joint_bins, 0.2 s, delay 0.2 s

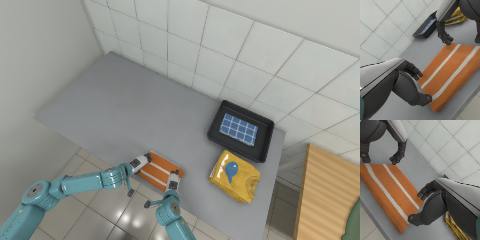R joints 91 26 -77 89 43 -69 54, 664 -74 838, 10 2 -100, 97 21 10, 55, tips 15 12 125, 21 82 125, 4 82 126. L joints 81 24 -62 89 37 -74 44, 670 90 838, 10 -2 -99, -97 21 -10, 55, tips 15 -12 124, 21 -82 126, 4 -82 125. Torso joints 168. Base. Camera 555 -103 1692, 45 16 -88, 45 -89 7

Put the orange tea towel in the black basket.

129 123 128 116 133 130 121 146 128 128 128 128 128 128 128 128 128 130 124 128 116 132 130 122 146 128 128 128 128 128 128 128 128 128 128 128 128 128
